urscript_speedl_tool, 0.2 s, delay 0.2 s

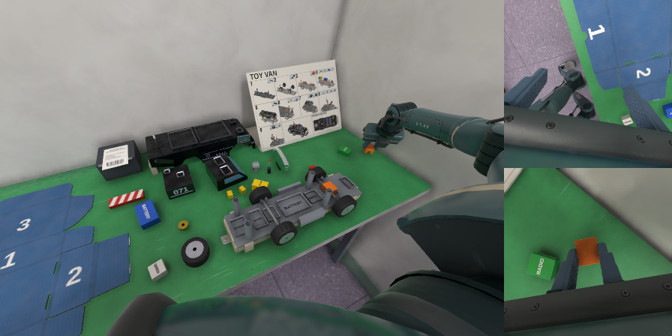R 456 468 631, 12 88 46, 97 -1 -23, 29. L -456 319 2, 0 100 -1, 8 1 100, 110. Base. Head -25 43. Camera 517, 0 68 73, 100 0 0

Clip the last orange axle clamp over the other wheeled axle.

speedl(in_tool([-0.006, -0.092, -0.182, 0.34, 0.01, -0.63]), a=5) # right
rq_move(254) # right
speedl(in_tool([0.000, 0.000, 0.000, 0.00, 0.00, 0.00]), a=5) # left
rq_move(0) # left
set_base([0.000, 0.000, 0.00])
set_head([0.00, 0.00])
